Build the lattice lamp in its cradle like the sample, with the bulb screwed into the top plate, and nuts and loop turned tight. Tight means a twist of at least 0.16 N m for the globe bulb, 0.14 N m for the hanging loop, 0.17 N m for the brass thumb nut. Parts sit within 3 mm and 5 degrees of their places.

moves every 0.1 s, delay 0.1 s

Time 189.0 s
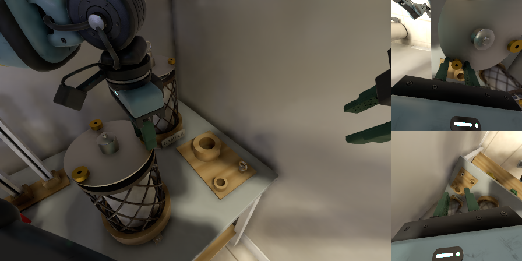C543 R560543306501587550484549415036e624500236 L479565319501600500431501573034e403516314 E518544

L500500500500445500500e499491496
L500500500500445500500
L500500500500445500500
L500500500499445500500e501490496
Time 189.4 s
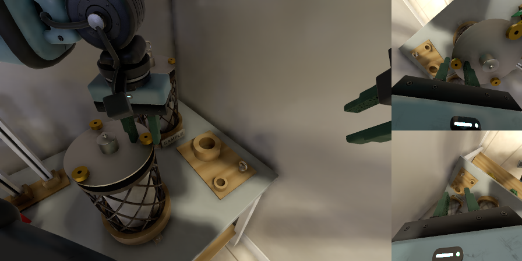C543 R560543306501587550484550415036e624500236 L479565319501600501400501498034e402513313 E518544

L500500500499446500500
L500500500500446500500
L500501500500447501500e501491496
L500500500500456500500
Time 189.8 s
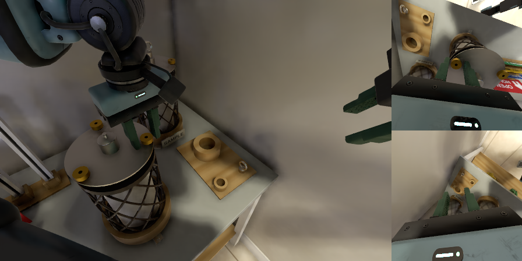C543 R560543306501587550484549415036e624500236 L479566319501600500433501426034e403509311 E518544

L500499500500472500480
L500499500500507500500
L500500500500539500500e500505503
L499501500500553500500
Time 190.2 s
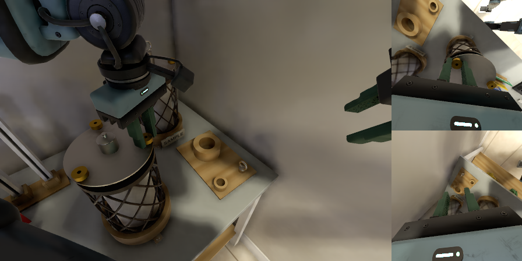C543 R560543306501587550484550415036e624500236 L480565319501600501445501416024e403507310 E518544

L499501500500555500500
L499501500500555500500
L499501500500554500500e500507503
L499501499500554500500
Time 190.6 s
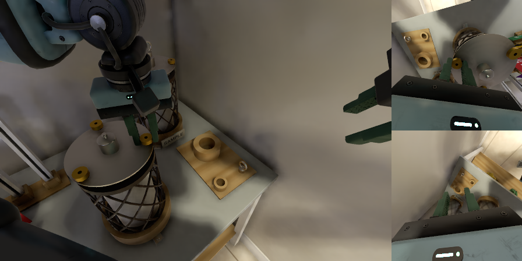C543 R560544306501587550484549415036e624500236 L480565320501600500401501484023e402512312 E518544

L499501499500555500500
L499501500500555500500
L499500500501555500500e500508503
L499500500501554500500
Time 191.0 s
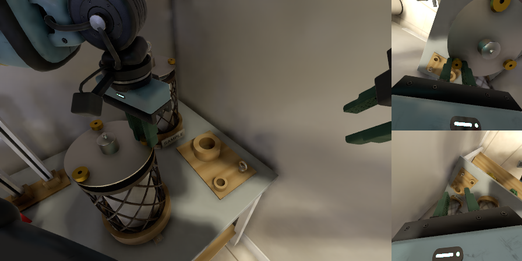C543 R560543306501587550484549415036e624500236 L480565319501600500428500569023e403516314 E518544

L499501500500555500500e500506502
L499501500500555500500
L499501500501555500500
L499501500501555500500e502508503
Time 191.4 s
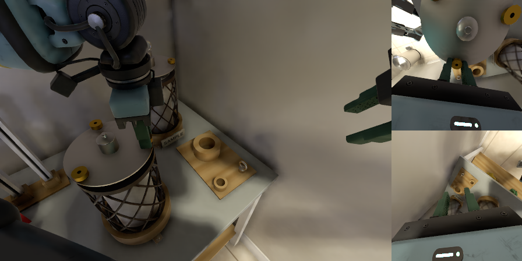C543 R560543306501587550484549415036e624500236 L479565319501600500493500600023e403518315 E518544

L500501500500555500500
L500501500500555500500e501505502
L500501500501555500500
L500501500501555500500
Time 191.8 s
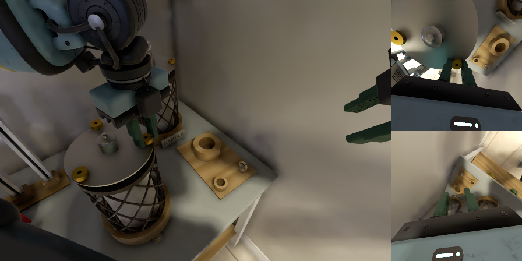C543 R560543306501587550484550415036e624500236 L480565319501600501576499565023e403522317 E518544

L499501500500555500500
L500501500500555500500e499507502
L500501500500554500500
L500501500500554500500
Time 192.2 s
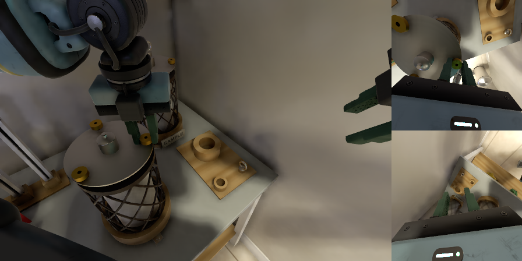C543 R560543306501587550484549415036e624500236 L480565319501600501600499498023e404525317 E518544

L499501500500555500500e500505501
L499501500500555500500
L499501500500553500500
L499501500500543500500
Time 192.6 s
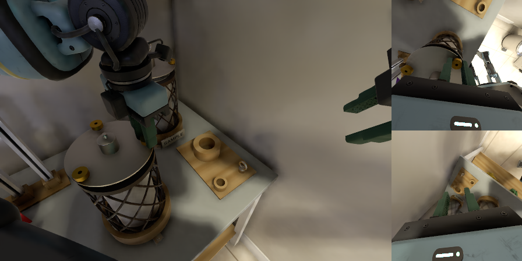C543 R560543306501587550484550415036e624500236 L480566320501600500566500425023e404528318 E518544

L499500500500531500500
L499500500500517500500
hold
hold
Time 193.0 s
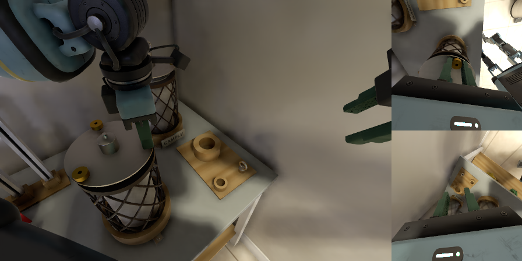C543 R560543306501587550484549415036e624500236 L480566319501600500532500405023e405531319 E518544

L499500500500477500511e496495498
L499500500500454500500
L499500500500445500500
L499501500500444500500e498491497
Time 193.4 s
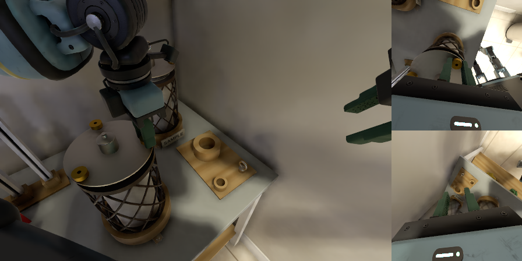C543 R560543306501587550484550415036e624500236 L480565319501600500576500435023e404528318 E518544

L499501500500444500500
L500500500500444500500
L500500500499445500500e499492498
L500500500499446500500
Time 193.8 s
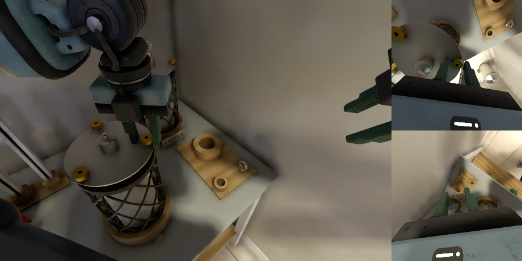C543 R560543306501587550484550415036e624500236 L480566319501600501600499504034e404526318 E518544

L500499500500445500500
L500500500500445500500e499492497
L500500500500445500500
L500500500500445500500
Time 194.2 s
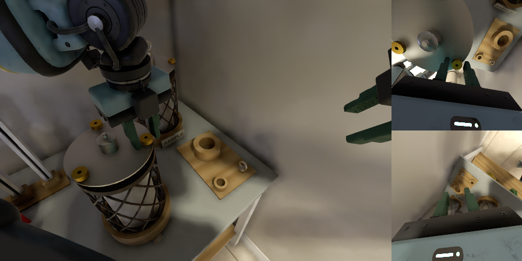C543 R560543306501587550484549415036e624500236 L479565319501600500565499576034e403522316 E518544

L500500500500446500500e499492497
L500500500500446500500
L500499500500445500500
L500500500500445500500e499492497
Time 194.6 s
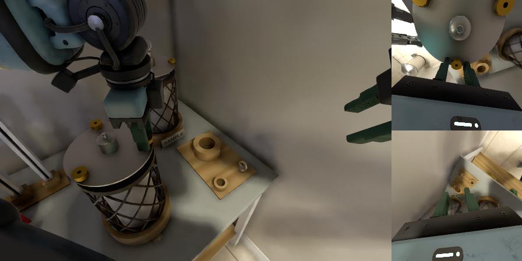C543 R560543306501587550484550415036e624500236 L479565319501600501477500597034e403519315 E518544

L500500500500445500500
L500500500500445500500e499490496
L500501500499445500500
L500500500500445500500
